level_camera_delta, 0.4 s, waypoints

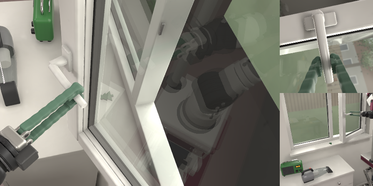R -45 537 338, 62 0 78, -1 -100 1, 13. Camera 1174, 14 83 55, 99 -16 0

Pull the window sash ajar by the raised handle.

R489497487499497498488
